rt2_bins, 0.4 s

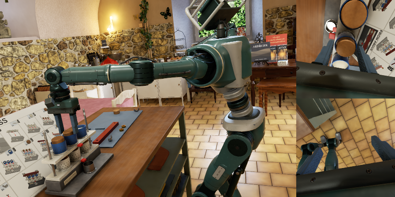R 349 -329 982, 0 0 -100, 0 -100 0, 110. L 404 675 1042, 0 0 -100, 97 26 0, 52. Base. Camera -354 1191 1341, 57 -79 -25, -82 -55 -13

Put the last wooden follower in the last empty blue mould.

0 128 128 128 128 128 128 0 158 103 144 128 128 128 127 128 128 128
